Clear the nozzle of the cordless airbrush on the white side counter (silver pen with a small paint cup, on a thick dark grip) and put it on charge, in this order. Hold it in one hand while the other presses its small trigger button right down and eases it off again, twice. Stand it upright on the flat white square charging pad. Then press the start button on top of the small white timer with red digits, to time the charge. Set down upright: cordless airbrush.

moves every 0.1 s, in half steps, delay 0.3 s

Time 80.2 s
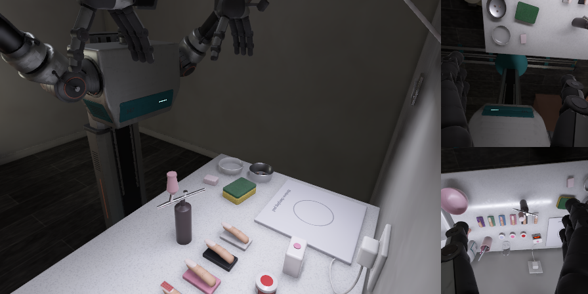C526 R448522383500600500557500582126t500425645i523574647m500574647r477574647e367483386 L507524443500600500444500417126t500576645i523426647m500426647r477426647e516483524

hold
Rt500507503i500496502m500496502r500496502
Rt500532510i500481507m500481507r500481507
Rt500566508i500458510m500458510r500458510
Rt500592493i500447507m500447507r500447507
Rt500591475i500452502m500452502r500452502
Ri500470499m500470499r500470499
Rt500529484i500493500m500493500r500493500
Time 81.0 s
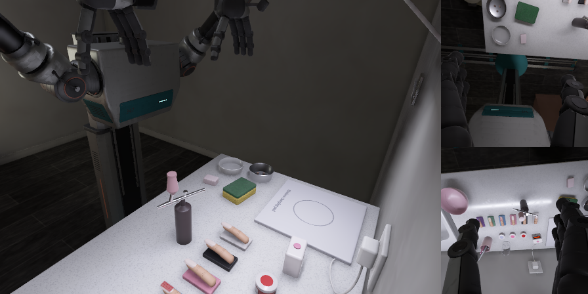C526 R448522383500600500557500582089t500449654i523557653m500557653r477557653e367483386 L507524443500600500444500417126t500576645i523426647m500426647r477426647e516483524

Rt500512493i500497499m500490499r500497499
Rt500507494i500495491m500476490r500495491
Rt500491500i500491474m500473473r500491474
Rt500485500i500499459m500481457r500499459
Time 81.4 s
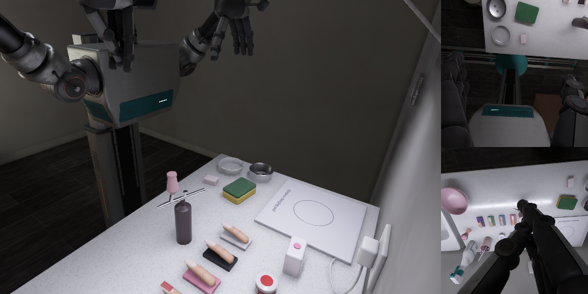C526 R448522383500600500557500582000t500519644i523513656m500530658r477513656e367483386 L507524443500600500444500417126t500576645i523426647m500426647r477426647e516483524

Rt500482500i500506465m500487459r500506465
Rt500482502i500509478m500487468r500509478
Ri500504491m500497483r500504491
Rt500495499i500503497r500503497
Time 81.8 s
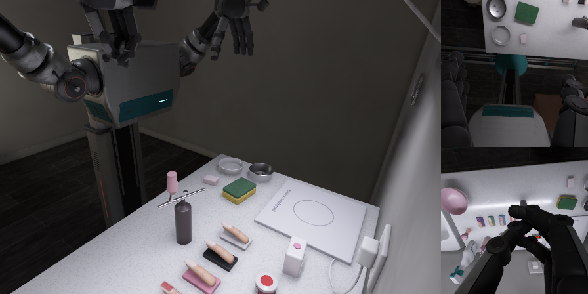C526 R448522383500600500557500582000t500516641i523501631m500527645r477501631e367483386 L507524443500600500444500417126t500576645i523426647m500426647r477426647e516483524

Rt500498500i500502499m500500496r500502499
Rt500499501i500502499m500499498r500502499e499494508
Rt500500501e497484518
Re497478526
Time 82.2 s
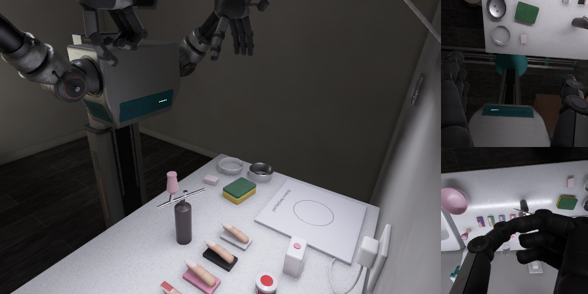C526 R448522383500600500557500582000t500500643i523509609m500513611r477509609e367483386 L507524443500600500444500417126t500576645i523426647m500426647r477426647e516483524

R492506501496500497500 L498506498496502499500t500495500i500505500m500505500r500505500
R478522498488502490500t500501501m500499499 L496518491488506498500t500489500i500511500m500511500r500511500
R465536494481504482500 L493530484480510498500t500488500i500512500m500512500r500512500
R459542492476500477500e417548487 L489538480474512497500t500490500i500511500m500511500r500511500
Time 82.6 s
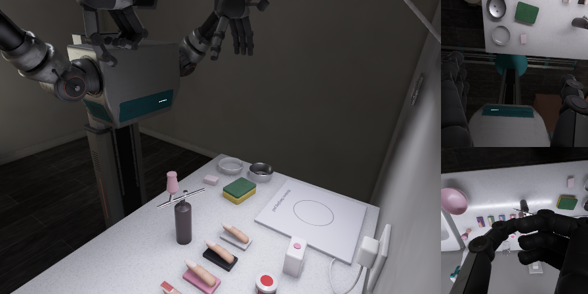C526 R448522383500600500557500582000t500499644i523511608m500512609r477511608e366480389 L507524443500600500444500417126t500576645i523426647m500426647r477426647e516483524

R463544491474496475500 L490544478472514495500t500493500i500511500m500511500r500511500
R471540491474492475500 L490546476470514495500t500494500i500511500m500511500r500511500
R481536490472488477500 L492546476470514497500t500494500i500510500m500510500r500510500
R488534490471486478500 L492546476470514497500t500493500i500504500m500504500r500504500
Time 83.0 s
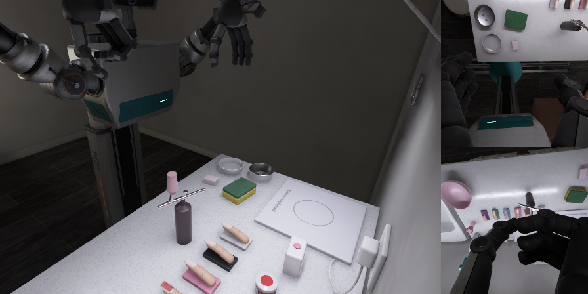C526 R442529382512598487558504581000t500500645i523511608m500512608r477511608e353486388 L506530439501599486438490422107t500564645i523439647m500439647r477439647e521485528

R494528489473484481500 L490546476470514497500t500492499i500503500m500503500r500503500
R500526490475482483500 L490546476470514497500t500499500i500501500m500501500r500501500e523520518
R504522491475480483500 L493546474470514495500t500495500i500506500m500506500r500506500
R508520489472480485500 L493548474470514495500t500499500i500501500m500501500r500501500
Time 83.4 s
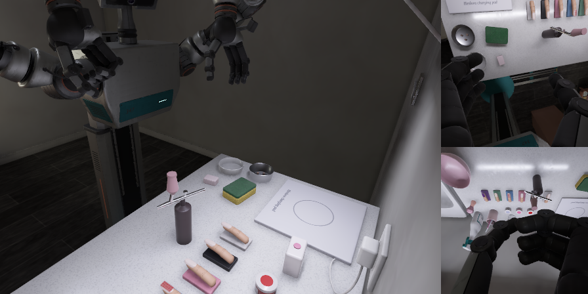C526 R438537379532589469552511585000t500500645i523511608m500512608r477511608e338500384 L504540433503594465429477433089t500557646i523450647m500450647r477450647e527489533

R514518490472480485500 L491548474470514495500t500495500i500501500m500501500r500501500
R520516491474478485500 L492548476470514495500t500488500i500504500m500504500r500504500
R522512492474478487500 L493546474470516495500t500498500i500499500m500499500r500499500
R524512492474478489500 L493546472473516493500
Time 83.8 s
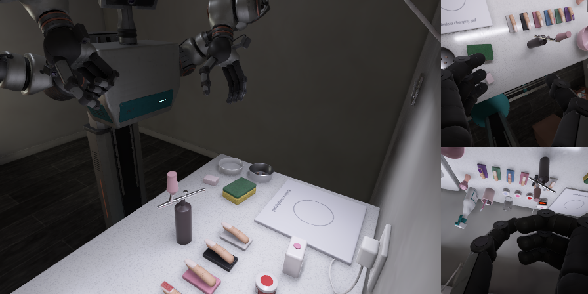C526 R439542377549577458541522588000t500500645i523511608m500512608r477511608e333516379 L502551427501583444422466448081t500553646i523454647m500454647r477454647e532494536

R528510493472478489500 L493546472473516493500
R534508494472478489500e562642452 L493548472473516493500e503514482
R538508495472478489500e561624468 L495548473473518491500
R540508495471478491500 L495546473475520491500
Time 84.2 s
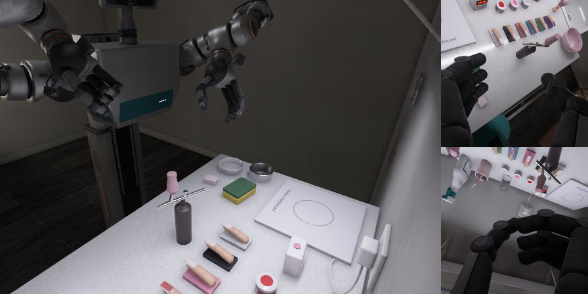C526 R444545375564562454529536589000t500500645i523511608m500512608r477511608e334535372 L500561421497569428415461466076t500548646i523454647m500454647r477454647e536499536

R543506500471478493500 L496544475475520491500e530566481
R546504502471478493500 L499542473476518489500
R552502505470478495500 L499540471476520489500
R558502507468480496500 L500542469477522490500
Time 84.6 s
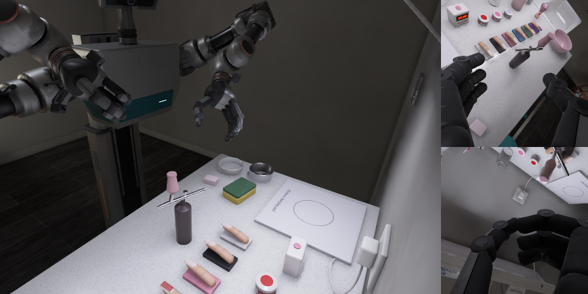C526 R452546373576546454518553583000t500500645i523511608m500512608r477511608e346561364 L498571414490554416409461486079t500550646i523453647m500453647r477453647e538506531

R563500510467482500500e546512482 L503540472479522490500
R568500515467482504500e577532478 L503538472479524490500
R571498521468484508500 L503538472481526490500
R572500527469490515500 L503538472483526491500
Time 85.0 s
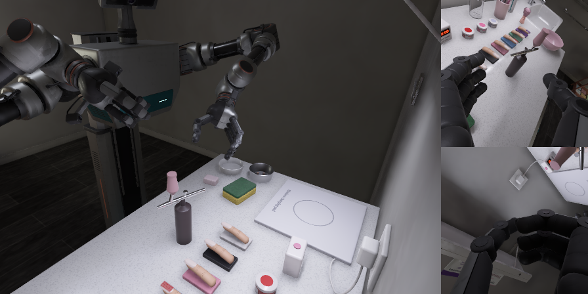C526 R464546375585533459508570571000t500500645i523511608m500512608r477511608e350566364 L498580408480540411406468507079t500550646i523453647m500453647r477453647e545524528

R571500533472494521500 L505534472483526491500
R566498539475498526500 L507532475485528491500e485514459
R560498539477504528500 L507530475487528492500e478502451
R552500540480506531500 L507528473487528492500e477510449
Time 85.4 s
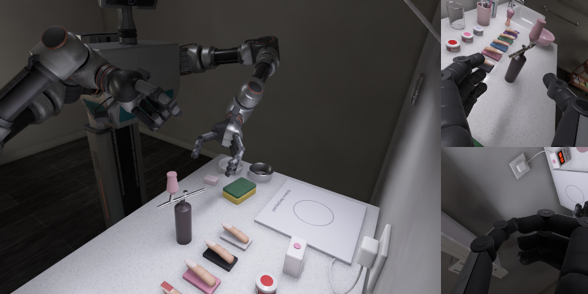C526 R479546379587528461495586552000t500500645i523511608m500512608r477511608e372573359 L498588402465529411407477530079t500550646i523453647m500453647r477453647e546534523

R545500541484508532500e618436509 L507528475487528492500e475516449
R539502540486510532500e599412512 L509526475489530492500e471518446
R534502537488512534500e588404518 L509524475491530492500e467522445
R530502538490514535500e579396525 L506524477493530495500e462528442
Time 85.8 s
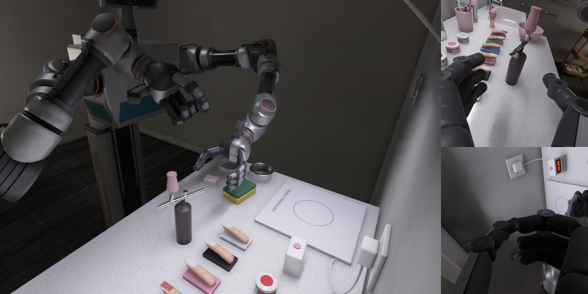C526 R492546387580539454477590536000t500500645i523511608m500512608r477511608e403569359 L499595396447523418415488551079t500550646i523453647m500453647r477453647e542536513

R528502538492514533500e561372532 L506522479493526495500e460528442
R526504535494514533500e550364540 L505516483495522495500e460528450
R522504535494514535500e548374551 L502508488496516497500
R520504534495514536500e548394560 L501504496
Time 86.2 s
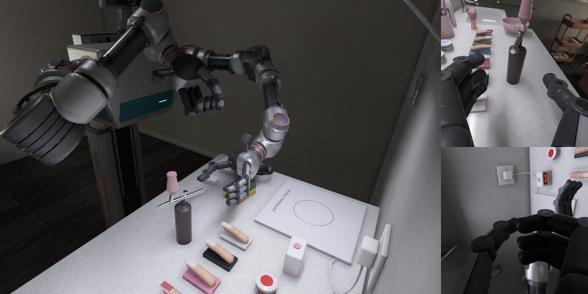C526 R500547396564551443457586529000t500500645i523511608m500512608r477511608e423548363 L500600391431521431429496570079t500550646i523453647m500453647r477453647e534542501

R519504532496514532500e544414561
R516504525497514526500e535436553
R509502516499510518500e523460539 L500500498
R503502507e511484518
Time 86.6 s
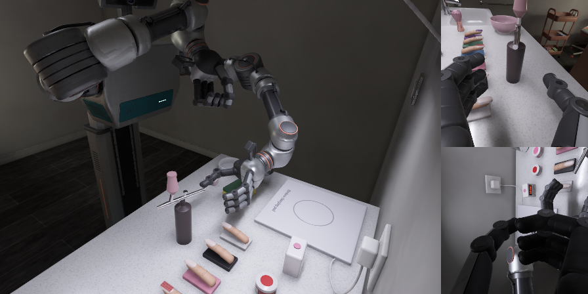C526 R504548402545560434442576530000t500500645i523511608m500512608r477511608e434521374 L501603388423521439438500578079t500550646i523453647m500453647r477453647e528546493

hold
hold
hold
L489506492t500495500i500504500m500504500r500504500
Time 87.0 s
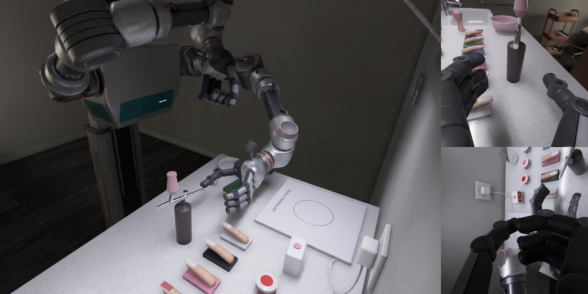C526 R507549407528565429433566534000t500500645i523511608m500512608r477511608e440511382 L501603389423521439438500578079t500550646i523453647m500453647r477453647e529547493

L475514481498502502500t500490500
L465518471497502504500i500504500m500504500r500504500
L457520466497502504500t500498500i500505500m500505500r500505500
L456518465497502504500t500499500
